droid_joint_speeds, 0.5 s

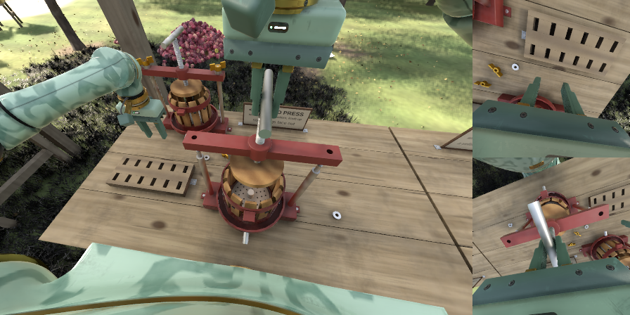R joints 112 10 -69 101 -125 143 46, 354 -2 1209, 0 -1 -100, 8 100 -1, 18. L joints 74 60 -65 103 120 -118 -99, 472 331 979, 0 -1 -100, -1 100 -1, 42. Torso joints 340. Base. Head 9 54. Camera 139 11 1367, 58 9 -81, 15 -99 0

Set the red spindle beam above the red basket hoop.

[-0.04, 0.01, -0.01, 0.04, -0.02, -0.03, 0.03, 1.00, 0.00, 0.00, 0.00, 0.00, 0.00, 0.00, 0.00, 0.62, 0.000, 0.000, 0.000, 0.000, 0.00, 0.00]
